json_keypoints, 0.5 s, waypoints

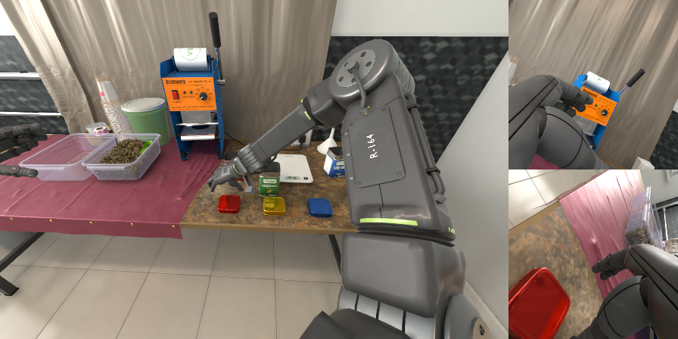R 559 -331 80, 29 -29 -91, 70 71 0, 81, tips 13 -11 103, 20 89 104, 5 90 105, -9 33 56, -18 32 50. L 587 24 350, -21 -97 -16, -88 25 -39, 81, tips 13 10 103, 18 -89 104, 3 -89 105, -11 -90 102, -24 -88 86. Camera 119 -60 513, 61 -55 -57, -67 -74 0
{"right": {"points": [524.4, -296.5, 189.8, 523.5, -366.7, 80.2, 594.3, -295.2, 80.1], "thumb": [12.6, -10.6, 103.2], "index": [19.9, 88.9, 104.3], "middle": [5.3, 89.6, 105.3], "ring": [-8.5, 33.2, 55.8], "little": [-18.0, 32.5, 50.5]}, "left": {"points": [612.1, 139.9, 369.1, 542.9, 36.8, 330.5, 631.8, 11.3, 370.0], "thumb": [12.6, 10.3, 103.3], "index": [17.8, -89.0, 104.3], "middle": [3.4, -89.5, 105.3], "ring": [-10.6, -90.1, 102.1], "little": [-23.6, -87.9, 85.7]}}

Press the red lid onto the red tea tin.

{"right": {"points": [522.3, -298.6, 155.6, 521.4, -368.8, 46.0, 592.3, -297.4, 45.9], "thumb": [12.5, -10.3, 103.3], "middle": [4.8, 89.6, 105.3], "ring": [-8.6, 33.3, 55.8], "little": [-17.7, 32.3, 50.5]}, "left": {"points": [612.4, 140.3, 368.8, 543.1, 37.1, 330.3, 632.1, 11.7, 369.9]}}
